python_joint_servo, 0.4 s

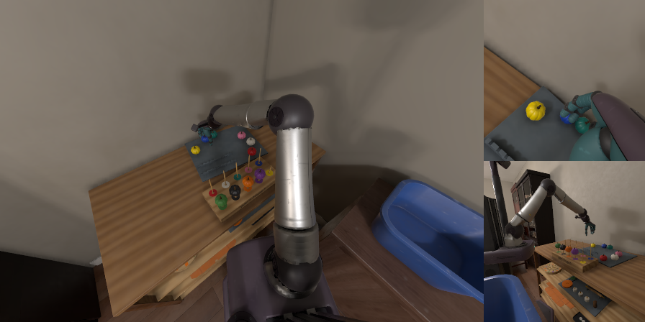R joints 2 45 30 78 -17 23 -5, 668 239 184, 2 7 -100, 85 53 5, 72, tips 15 3 124, 24 90 126, 6 90 125, -10 40 66, -21 39 59. Torso joints 639. Base. Head -8 50. Camera 19 143 760, 63 -9 -77, -14 -99 0
arm.servo_j([0.038, 0.780, 0.524, 1.364, -0.293, 0.407, -0.084])
arm.gripper.move(0.072)
arm.move_thumb(0.015, 0.003, 0.124)
arm.move_index(0.024, 0.090, 0.126)
arm.move_middle(0.006, 0.090, 0.125)
arm.move_ring(-0.010, 0.040, 0.066)
arm.move_little(-0.021, 0.039, 0.059)
torso.move(0.639)
base.move(0.000, 0.000, 0.000)
head.move(-0.142, 0.876)

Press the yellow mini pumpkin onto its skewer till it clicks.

arm.servo_j([-0.175, 1.127, 0.472, 0.891, -0.360, 0.563, -0.149])
arm.move_thumb(0.016, 0.003, 0.124)
arm.move_ring(-0.010, 0.041, 0.065)
